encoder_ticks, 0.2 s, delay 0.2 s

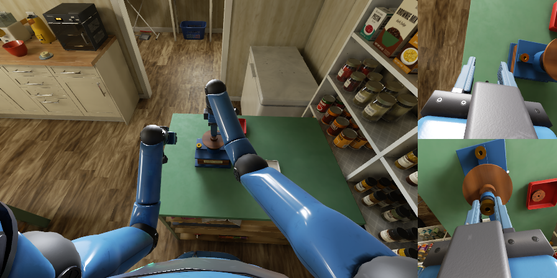R joints -22 49 59 0 -108 -67, 648 13 241, 0 0 -100, 100 -1 0, 26. L joints 0 10 115 0 -90 0, 590 217 226, 58 1 -82, 0 -100 0, 44. Torso joints 845. Base. Camera 106 5 864, 61 4 -79, 6 -100 0
1798,2608,2721,2047,815,1282,26,2046,2161,3354,2043,1029,2050,44,845,0,0,2048

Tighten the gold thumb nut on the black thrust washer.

1798,2603,2733,2044,813,1851,16,2045,2161,3356,2042,1028,2050,44,845,0,0,2048
